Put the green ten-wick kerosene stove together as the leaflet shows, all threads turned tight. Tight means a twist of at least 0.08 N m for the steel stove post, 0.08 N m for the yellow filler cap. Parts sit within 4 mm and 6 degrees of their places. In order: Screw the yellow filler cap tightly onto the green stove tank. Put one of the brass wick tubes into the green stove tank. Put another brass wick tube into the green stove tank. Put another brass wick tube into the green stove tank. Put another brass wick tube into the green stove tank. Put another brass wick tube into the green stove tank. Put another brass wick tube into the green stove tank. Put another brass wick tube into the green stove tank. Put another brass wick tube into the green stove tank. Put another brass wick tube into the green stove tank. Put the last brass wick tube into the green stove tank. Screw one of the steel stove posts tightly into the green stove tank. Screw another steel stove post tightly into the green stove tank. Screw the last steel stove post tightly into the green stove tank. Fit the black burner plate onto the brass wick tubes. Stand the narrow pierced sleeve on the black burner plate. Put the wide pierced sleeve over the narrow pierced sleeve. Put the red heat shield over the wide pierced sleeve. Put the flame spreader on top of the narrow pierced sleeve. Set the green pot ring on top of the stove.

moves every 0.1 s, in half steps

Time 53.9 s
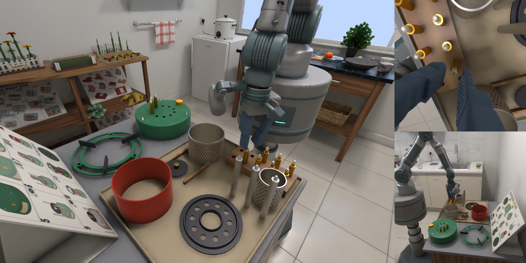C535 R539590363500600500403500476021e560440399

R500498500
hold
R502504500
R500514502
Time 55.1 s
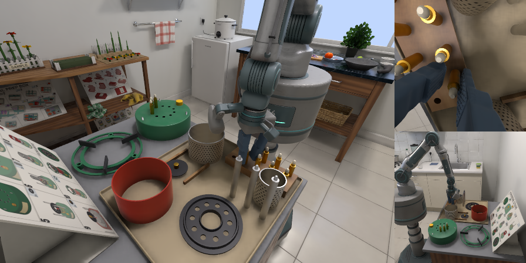C535 R540604363500600500403500476022e555450390

hold
R502498502500500500486
hold
hold
hold
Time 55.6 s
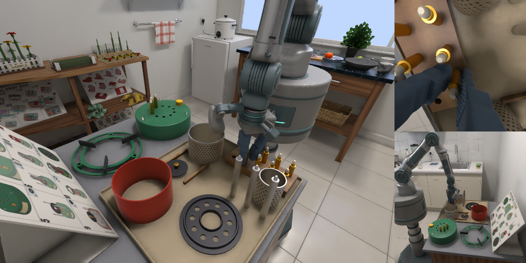C535 R540604363500600500403500476013e555450390

R500494502
R500478502
R500458502
R500426502
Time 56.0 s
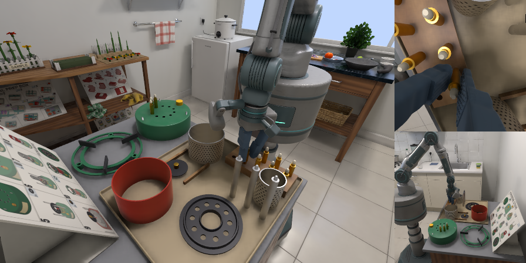C535 R540600363500600500403500476013e557447392

R498402502
R488392511500498500500
R472402522500494500500
R443434540502486500500
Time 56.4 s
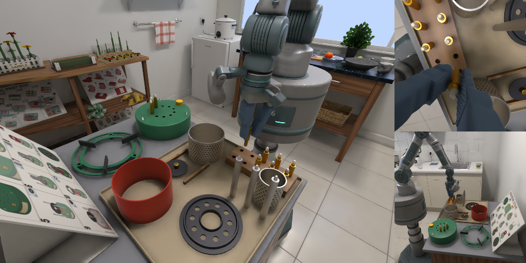C535 R537580365500600499404499474013e563435407

R419468555502482500500
R407496564502480500500
R403506566500480500500
R403512566500478502500
